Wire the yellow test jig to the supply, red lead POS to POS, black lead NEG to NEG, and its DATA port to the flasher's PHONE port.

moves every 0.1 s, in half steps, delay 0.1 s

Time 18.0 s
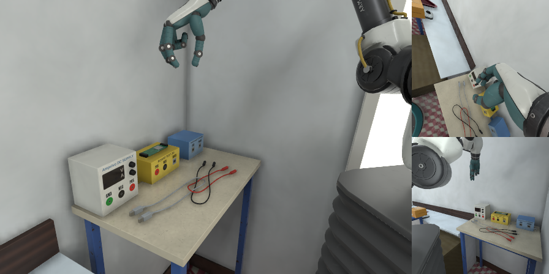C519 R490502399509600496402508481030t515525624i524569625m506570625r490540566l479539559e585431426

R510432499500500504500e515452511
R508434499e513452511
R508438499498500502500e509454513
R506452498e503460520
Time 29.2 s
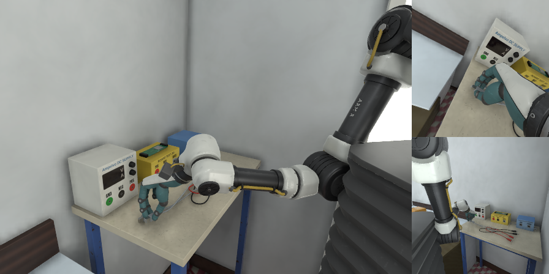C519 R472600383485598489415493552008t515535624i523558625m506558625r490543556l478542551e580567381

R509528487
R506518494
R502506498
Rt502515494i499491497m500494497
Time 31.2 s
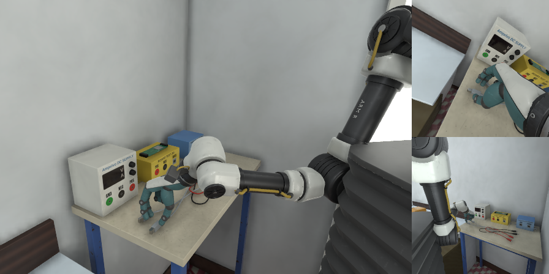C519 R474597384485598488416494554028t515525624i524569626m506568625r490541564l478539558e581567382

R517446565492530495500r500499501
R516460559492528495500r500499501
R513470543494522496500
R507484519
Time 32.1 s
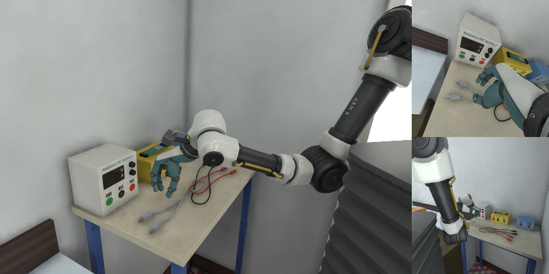C519 R477588396486598485428500570028t515525624i524569626m506568625r490540566l479539559e578566391

Rt499491502i498511502m499491494
Rt499478502i496524502m499478477
Rt500468500i495530499m500477461
Rt501471497i495526496m501487460
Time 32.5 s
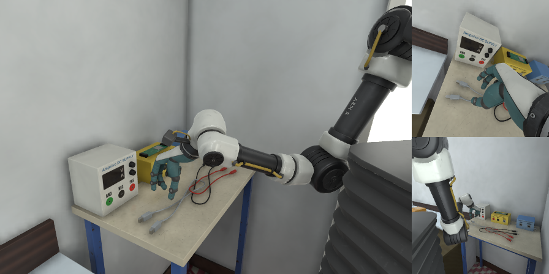C519 R477588396486598485428500570048t514506626i521591628m505547603r490540566l479539559e578566391

Ri495514496m501496472
Ri496506498
Rm500499495
hold
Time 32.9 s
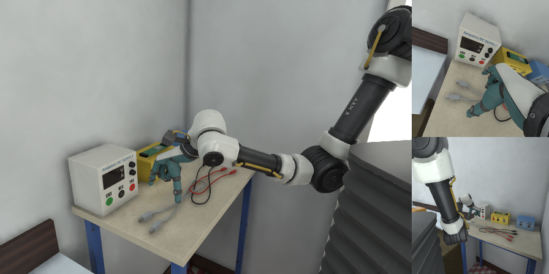C519 R477588396486598485428500570071t515488623i515606624m506543575r490540566l479539559e578566391

Rm500500499
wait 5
R509500513500510500500t500504501i500498501
R518502533500520502500t500516501i500489502
R530506554500532502500t500517498
R537506565500538504500t500514495i500487498
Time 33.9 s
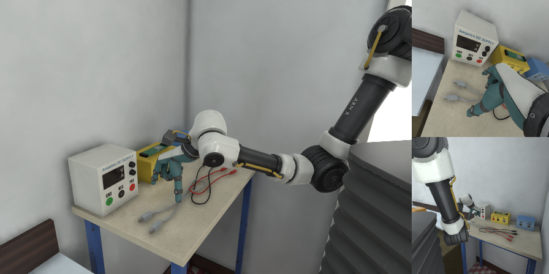C519 R479589400484598486434500575059t515497624i515599626m506543574r490540566l479539559e581567394

R539506571500542504500t500511489i500489493
R539506571502542504500t501511485i500488487
R537504567502544502500t501512487i501489484
R537504565500544502500t501512493i501490489
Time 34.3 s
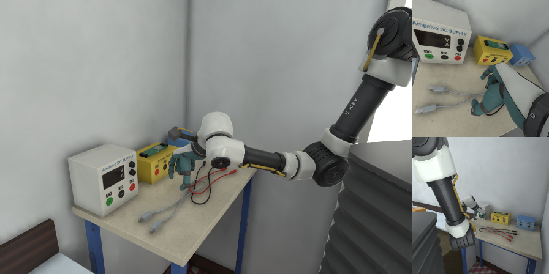C519 R486591414478597492458498591034t517514611i515582616m506543574r490540566l479539559e585567403

R535502564500544502500t500508497i501490494
R535502564502542502500t500501499i500498498
R533500562502542502500t500501500i500496500
R533500562500544502500
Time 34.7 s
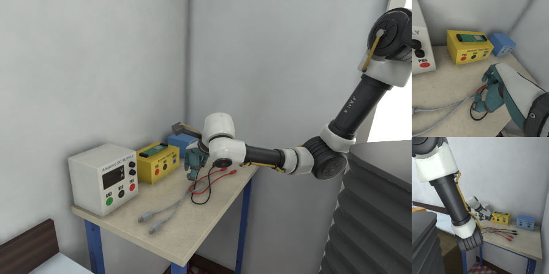C519 R493592427475597499485498599021t517522606i517573607m506543574r490540566l479539559e587565410

R533498560500544502500
R533498560500544502500t500501499i501497499
R531498560502544502500t500506498i501492497m500500497r500500497l500500498
R531498560502542502500t500501499i500497499m500500499r500500499l500499500
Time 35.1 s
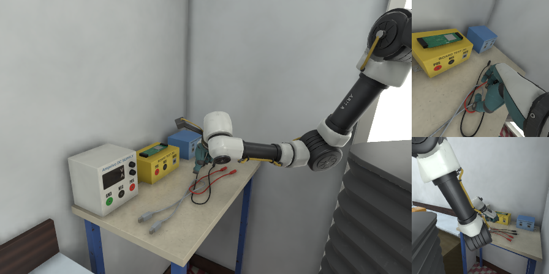C519 R499592439474596506515498599018t517523606i517570607m506543574r490540566l479539559e587562418

R530498558502542502500t500499501i499502501m500500501r500500501l500500501
R533500560500542502500m500500502r500500502
R535502566500542504500l500500501
R537504571500540504500i500501500
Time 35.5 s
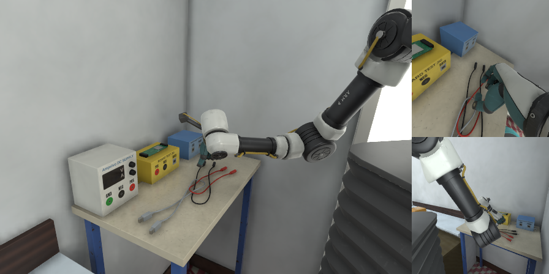C519 R505593451475596513542498591018t517524607i517570608m506543574r490540566l479539560e586558427

R538508573500540504500
R540512573500542502500
R537516571500542502500
R535516568500542502500
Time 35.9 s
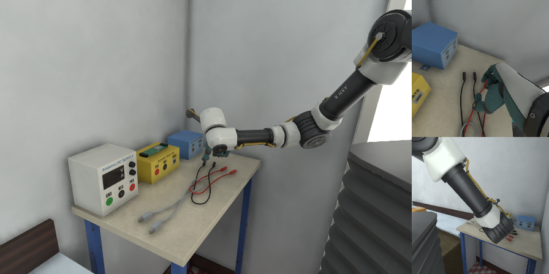C519 R512595466478595520565499576018t517524607i517570608m506543574r490540566l478539560e587551437

R528514554500538502500
R521510537500532500500
R509502517502518500500
R504498504
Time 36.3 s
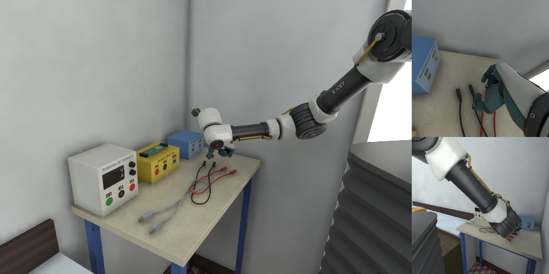C519 R518598476482595525581500558018t517524607i517570608m506543574r490540566l478539560e585548440

hold
R502498498500500500500
R500498498
hold
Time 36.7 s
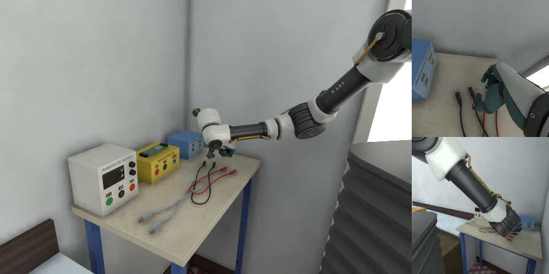C519 R518599477483595526582500557018t517524607i517570608m506543574r490540566l478539560e585548440

R496504500500502500500t500502499i500498499r500500499
R490516505500504500500t501505499i501496499m500500498r500500498l500500498
R487532509500506500500t500502499i500498500m500500499r500500499l501500500
R487542509500506500500t500499500i500500501m500500501r500500501
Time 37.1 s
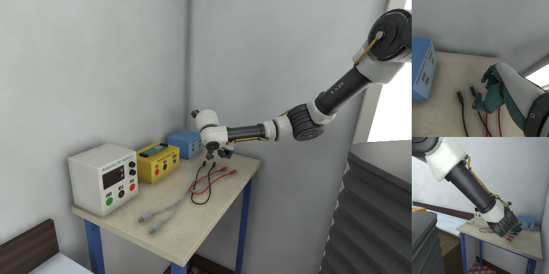C519 R516602478483595526583500555014t517527606i518567607m506543573r490540565l479539559e582550437

R490544505500506500500m500500501l500500501
R496536502i500501500r500500501
R500522500
hold
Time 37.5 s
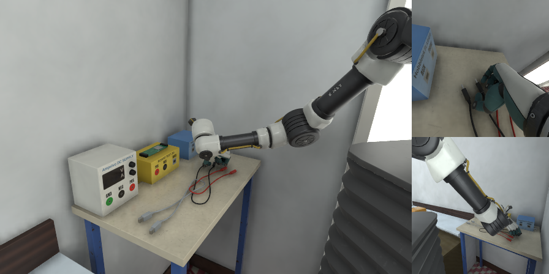C519 R515610479484595526585500553017t517524606i517569607m506543574r490540566l478539560e578552432

hold
hold
R504496504t501505500i501495500
R505494510
R505494510
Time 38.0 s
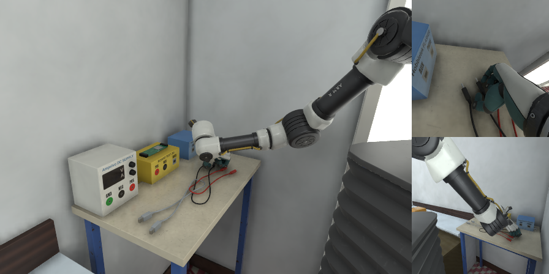C519 R515610479484595526585500553014t517526606i518567607m506543574r490540566l478539560e578552432

Rt500502500i500495500
Rt500501500
Rt500497500i500495500
Ri501495500
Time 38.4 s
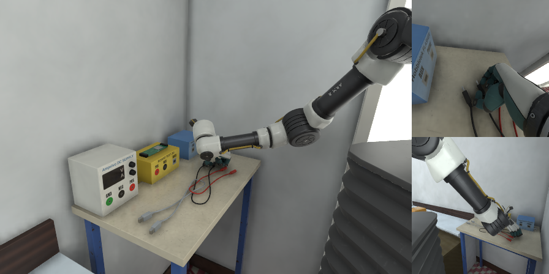C519 R516610480484595526585500553008t518529606i518561608m506543574r490540566l478539560e578551433

Ri501495500
Ri501495500
Ri500495500
Ri500495500
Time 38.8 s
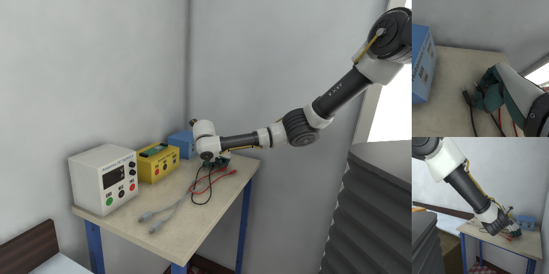C519 R516610480484595526585500553008t518526606i519556608m506543574r490540566l478539560e578551433

Rt500503499i500497498
Rt501511496i502492494m500500498r500500497l501501498
Rt501517493i503487490m500500497
Rt502517493i503486490m500500497r500500497l501500497
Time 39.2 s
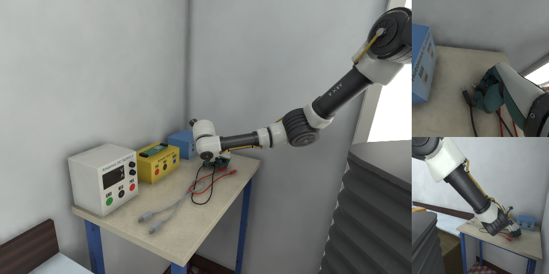C519 R516610480484595526585500553003t518530606i520553607m506543573r490540565l479539559e578552432

Rt502517491i503483488m500500497r500500497l501500497
Rt502518490i504481488m500500497r500500497
Rt502517489i504481487m500500497r500500497l500500498
Rt501509495i502490494m500500499r500500499
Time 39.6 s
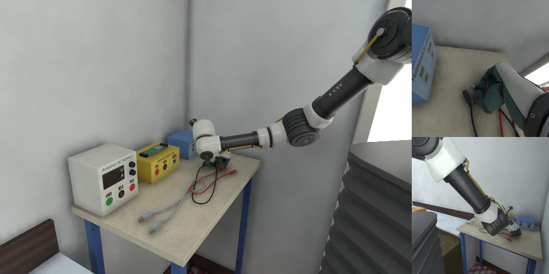C519 R515609480484595526585500553001t518532608i519553609m506543569r490540561l479540555e578551433

Rt500500499i500500499m500500502r500500502l500500501
Rt500497500i500502499r500500502
Rt499495500i500504499
Rt499492501i499511499m500500502r500500501l500500501
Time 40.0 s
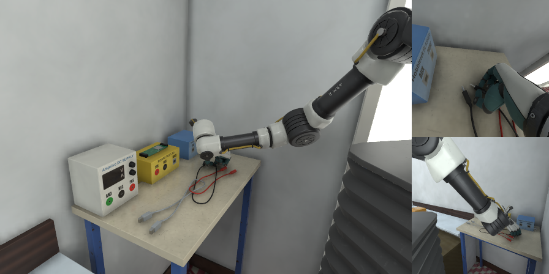C519 R516610480484595526585500553003t518531607i519554608m506543570r490540562l479540556e578551433

Rt499494500i499510500m500500502r500500502l500500502
Rt500501499m500500502
Rt500504499m500500502r500500502l500500502
R502496496m500500502r500500502
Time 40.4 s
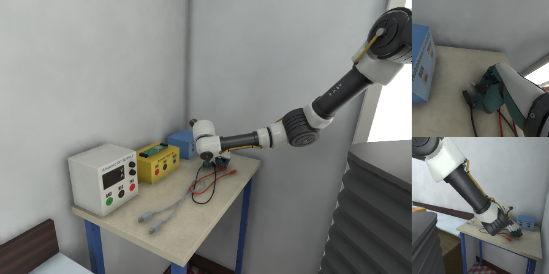C519 R516610480484595526585500553013t517526607i518565607m506543572r491540564l479539558e578552432

R501498492t500502499l500500501
R499498488
R499498486
R499496488
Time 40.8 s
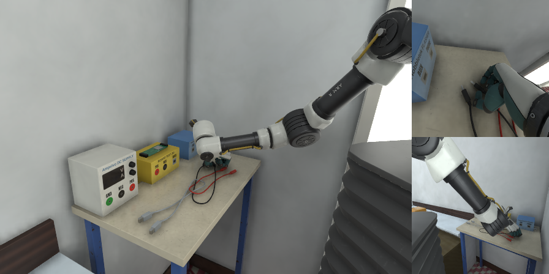C519 R515610479484595526585500553010t517529606i518565608m506543574r491540566l479539559e578552432

hold
hold
hold
hold
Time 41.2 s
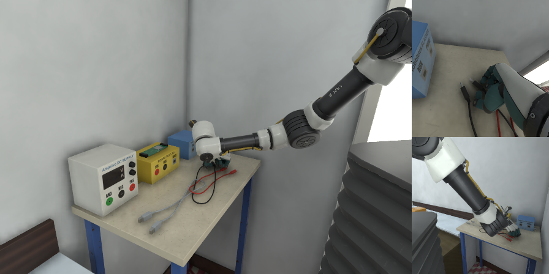C519 R515610478484595526585500553010t517529606i518565608m506543574r491540566l479539559e578552431

R500496500t500504500i500495500
R498496502
Ri500495500
Rt500502500i501495500
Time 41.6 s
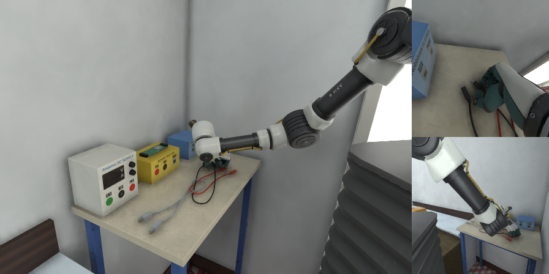C519 R515610478484595526585500553004t518533606i518561608m506543574r491540566l479539559e578552431

Rt500502500i501495500
Rt500498500i501495500
Rt501504497i501495497m500500499r500500499
R500496498t502512493i502490492m500500497r500500497l500500498
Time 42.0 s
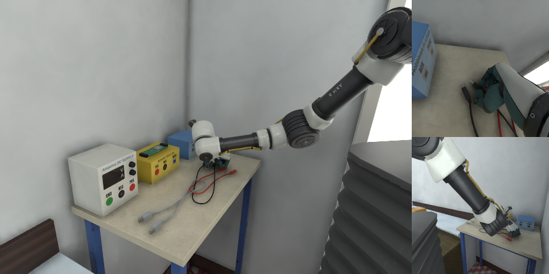C519 R515610478484595526585500553002t517532606i519556608m506543574r491540566l479539559e578552431

Rt502519489i503486489l501500497
Rt502516491m500500497r500500497
Rt502518491i503484490m500500497r500500497l501501498
Rm500500497l500500498
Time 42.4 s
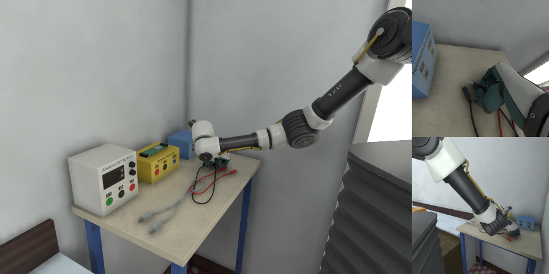C519 R515610478484595526585500553000t518536605i519556607m506543570r491540562l479540556e578552431

Rm500500497r500500497l500500498
Ri503483489m500500497l500500498
Rm500500497r499500497l500501498
hold
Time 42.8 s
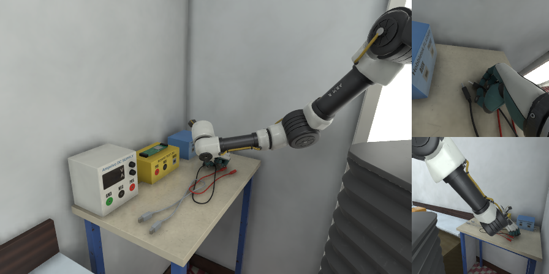C519 R515610478484595526585500553000t517536605i519556608m506543566r491540559l479540554e578552431

Ri503483488m500500497r500501498l500501498
hold
hold
Rm500502499r499501499l500501499
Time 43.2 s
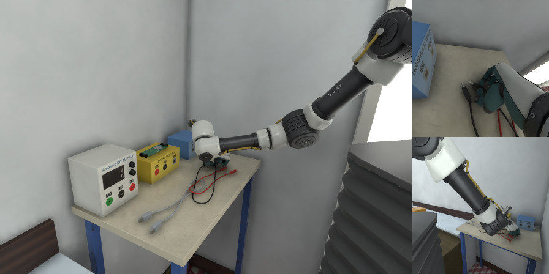C519 R515610478484595526585500553000t517536606i519556608m506543563r491541557l478541552e578552431

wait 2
Rr500502499
hold
R500488494498498502500
R493476486496496504500
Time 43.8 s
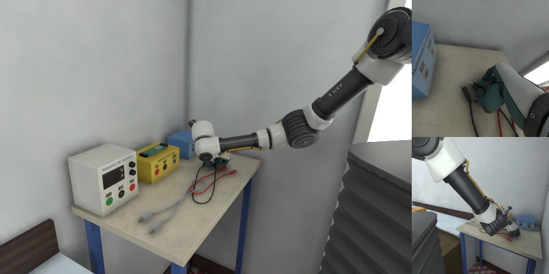C519 R515610478483595526585500553000t517536606i519556608m506545563r490543556l478542551e578552431

R484458471494490506500
R472448452491486509500
R463446431489482509500
R452452417485480511500
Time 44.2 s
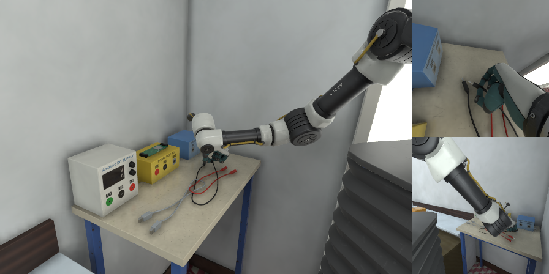C519 R510601470477595519580508560000t517536606i519556608m506545563r490543556l478542551e580551434

R445460406485480513500
R443466402483480513500
R443472402485480513500
R443478404485480511500
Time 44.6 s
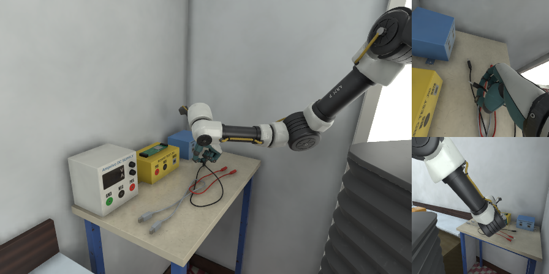C519 R498595452467594505570521569000t517536606i519556608m506545563r490543556l478542551e576554427

R442486400485480511500
R440490398487480511500
R442494400487482511500
R440496400487482513500
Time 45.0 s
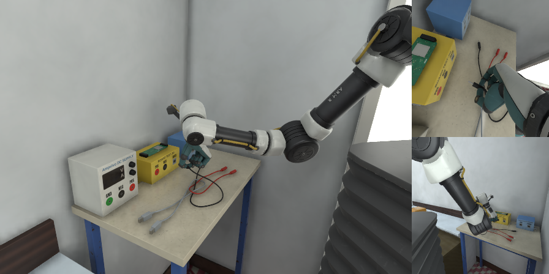C519 R486593432460591492558532575000t517536606i519556608m506545563r490543556l478542551e569558413

R443502402487482511500
R445506408489484511500
R447510414489486509500
R450514422491486509500
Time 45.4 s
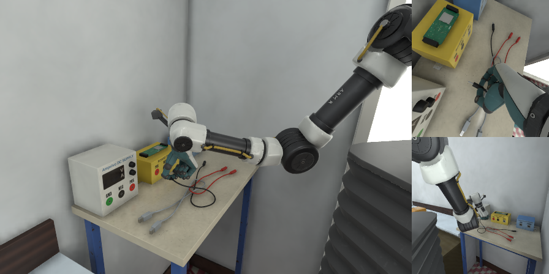C519 R474594414456587480548542577000t517536606i519556608m506545563r490543556l478542551e563558399

R455520431493488509500
R459526437493490509500
R460526447492492507500
R459524455494492504500
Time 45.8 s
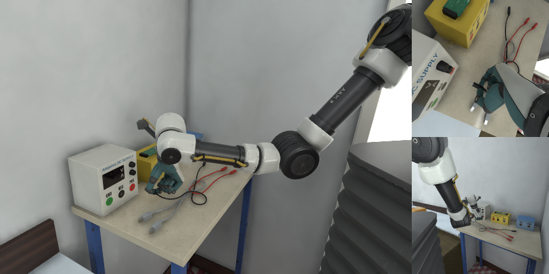C519 R465599401453584472540548578000t517536606i519556608m506545563r490543556l478542551e558556390

R460516473496494504500
R465508493t503516491i504482487
R477498508
hold
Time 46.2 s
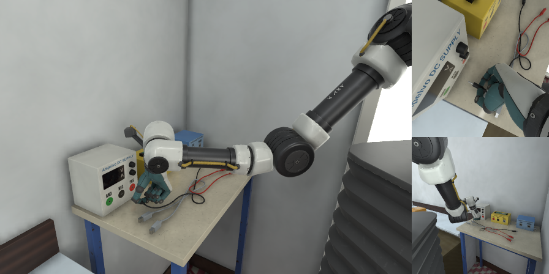C519 R458602399453583470537550579000t518536606i519556608m506545563r490543556l478542551e552552387

R500496502
hold
hold
hold
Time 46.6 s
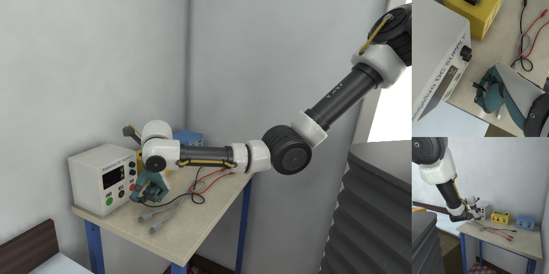C519 R457602399452583470537550579000t518536606i519556608m506545563r490543556l478542551e552552387

hold
hold
R490496505498498494500
R479494510495496490500
R471492514
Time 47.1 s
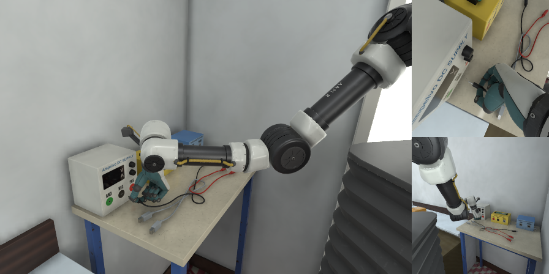C519 R455602400455584468537550578000t518536606i519556608m506545563r490543556l478542551e548549388

R475496514
R481496511500500498500
R486494507
R494494502
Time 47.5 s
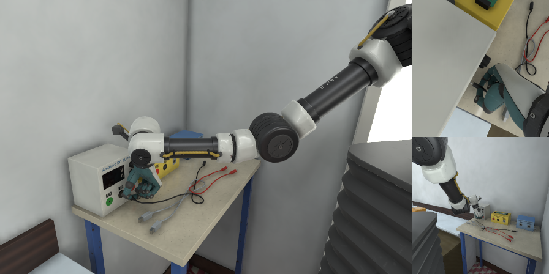C519 R451602402457584467538550578000t518536606i519556608m506545563r490543556l478542551e543544388

hold
hold
hold
hold
R492494503
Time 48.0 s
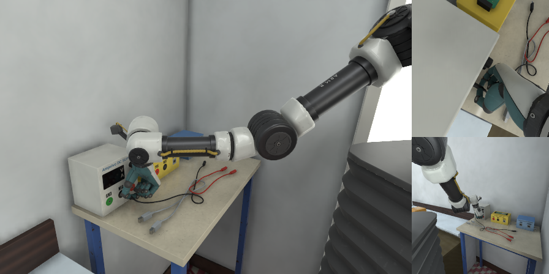C519 R451602402457584467538550578000t518536606i519556608m506545563r490543556l478542551e542543388

R482492507t503520487i505479483
R475488510t503521487i505478482
R473486508t504522486
hold
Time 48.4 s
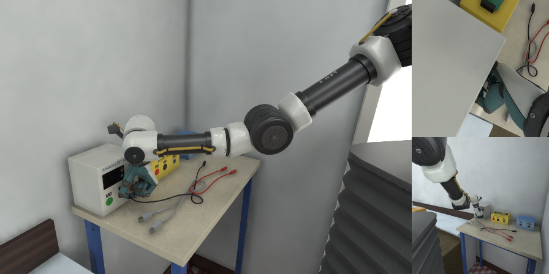C519 R448602404458585467539549578000t517537605i519556608m506545563r490543556l478542551e538538387

R482486503
hold
hold
hold
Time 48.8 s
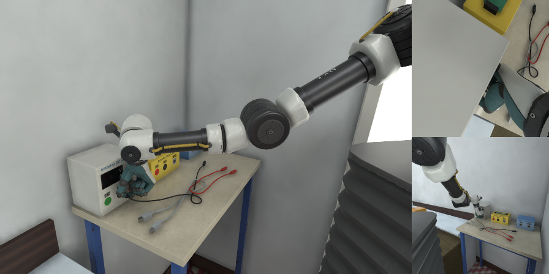C519 R447602404458585467539550578000t517537606i519556608m506545563r490543556l478542551e537536387

hold
Ri506477481
hold
Rt504519488i505479483
R498490500t502509495i502489493
R502494498t500499500i500501500
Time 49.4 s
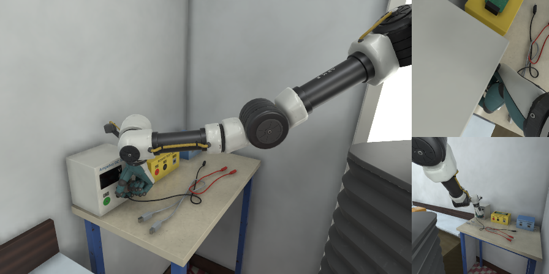C519 R446602404458585467539550578000t517537606i518556608m506545563r490543556l478542551e536536387

R504496498t500497500i500502500
Rt500495501i500504500
R512490499t500492501i499508499m500499504r500499502l500499501
R524478500m500499506r500498506l501498505
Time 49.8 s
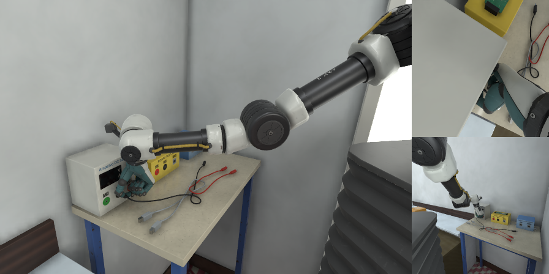C519 R446601404457584467538550578005t517533606i518560608m506545563r490543556l478542551e538538387

R545466511502500500500t500498500i499504500r500499505l500499503
R562460525506502498500t501501499m500500506r500499503l501498505
R579462542508504495500m500500505r500500502l500499504
R588466556512504493500m500499505r500500502
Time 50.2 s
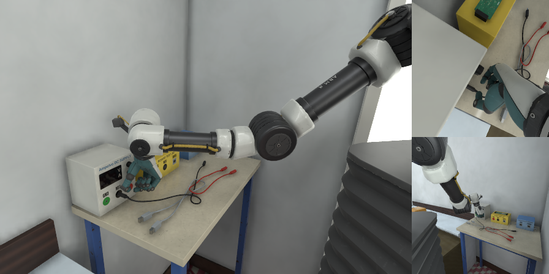C519 R455596407458585469539548579010t517529606i517565608m506544570r490541561l478540556e548549393

R593476565513504491500r500500502
R594480571515506491500r500500502l501500502
R594486571515508491500r500500502
R593490569517508491500r500500502
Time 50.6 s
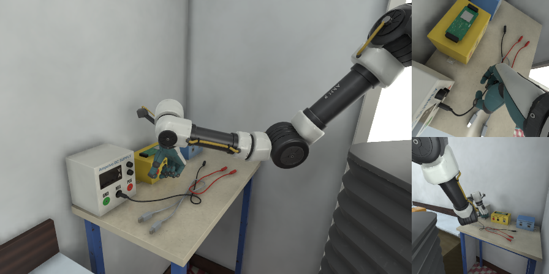C519 R473592420461590479544538581010t518530606i517565608m506543574r490541564l479539559e561556405

R591496569517500491500
R591498569517492491500r500499501
R591498569517486491500r500499501
R594498571519484491500
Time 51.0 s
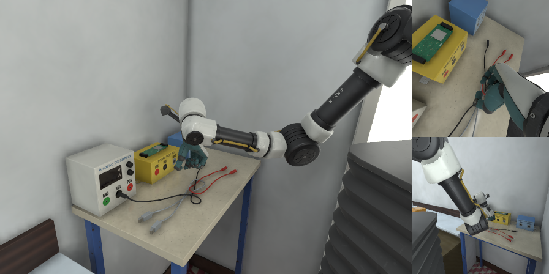C519 R491592434467594489545526585010t518530606i517565608m506543574r490540565l479539560e576558419

R594500571519490491500
R593504569517498491500
R591508567518510493500
R587512566516518493500
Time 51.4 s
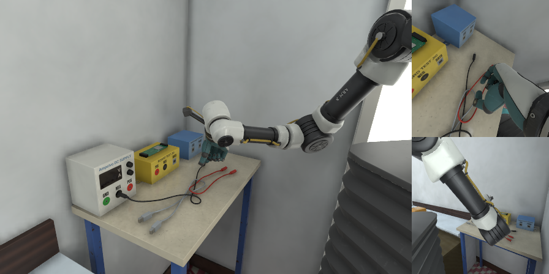C519 R509593448473596499542513590010t518530606i517565608m506543574r490540566l479539560e593552437

R579516558514522493500
R572518553514524493500
R559516542510520495500
R545512533508516495500
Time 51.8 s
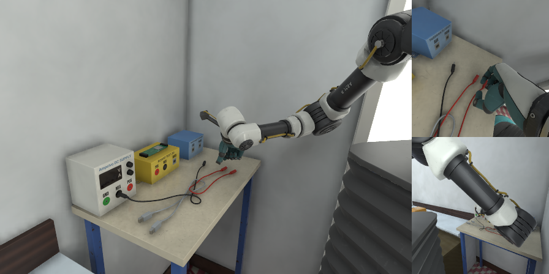C519 R525596460477597511555503584010t518530606i517565608m506543574r490540566l479539560e601543448

R528506520504510498500
R513502509502506498500
hold
hold
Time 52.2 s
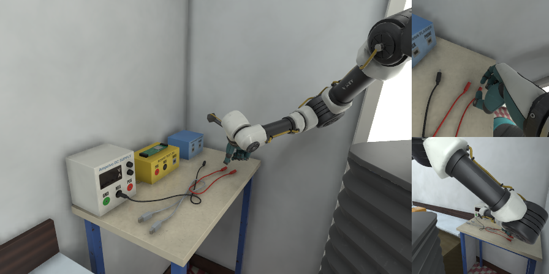C519 R530598464480597515560500580010t518530606i517565608m506543574r490540566l479539560e603540450

R498498496
hold
R498502498
R494514504
